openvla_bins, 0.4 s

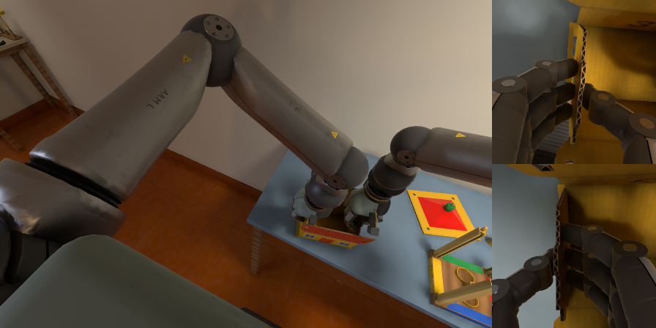R 317 164 656, 2 64 77, -98 -14 14, 0, tips 0 -17 143, 23 -2 145, 0 -3 145, -23 -3 144. L 176 139 657, 8 39 92, 97 18 -15, 0, tips 0 11 144, 23 -5 147, 0 -5 147, -23 -6 147. Base. Camera 702, 0 -64 -77

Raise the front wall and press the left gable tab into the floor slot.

128 128 128 128 128 128 0 128 128 128 128 128 128 128 128 128 128 128 128 128 128 130 128 129 130 0 128 128 128 128 129 127 128 128 128 128 128 128 128 128 128
